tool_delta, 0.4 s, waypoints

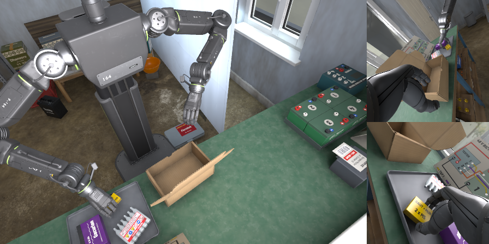R -354 834 308, 0 100 0, 85 0 -53, 38, tips 13 10 104, 18 61 105, 4 60 106, -11 58 102, -23 75 92. L -26 684 613, -6 98 -16, 34 17 92, 44, tips 13 -11 104, 18 -68 105, 3 -67 105, -10 -68 102, -23 -70 92. Base. Camera 1616, -6 75 65, 100 8 0

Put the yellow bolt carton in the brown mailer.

R499500481500500500482t501524496i499487497m500494498r500495499l500499500 L500500500500500500499t500500500i500500500m500499500r500500500 B500500500
